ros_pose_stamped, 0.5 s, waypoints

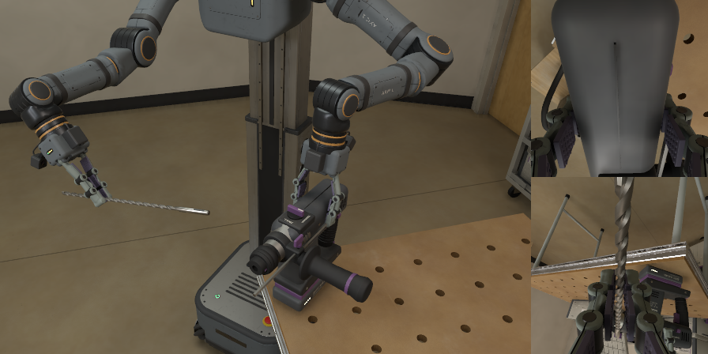R 654 18 214, 4 65 -76, -97 -16 -19, 7. L 457 400 196, 21 -3 -98, 11 99 -1, 64. Camera 1157 708 802, -71 -42 -57, -51 86 0
right_pose: {position: {x: 0.6538, y: 0.0183, z: 0.2141}, orientation: {x: -0.735, y: 0.582, z: 0.198, w: 0.288}}
right_gripper: {position: 0.0066}
left_pose: {position: {x: 0.4568, y: 0.4004, z: 0.1959}, orientation: {x: 0.056, y: 0.993, z: -0.009, w: 0.106}}
left_gripper: {position: 0.0636}

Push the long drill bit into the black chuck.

right_pose: {position: {x: 0.6733, y: 0.0101, z: 0.2114}, orientation: {x: -0.797, y: 0.455, z: 0.132, w: 0.375}}
right_gripper: {position: 0.0000}
left_pose: {position: {x: 0.4551, y: 0.4045, z: 0.1992}, orientation: {x: 0.267, y: 0.958, z: -0.032, w: 0.101}}
left_gripper: {position: 0.0538}
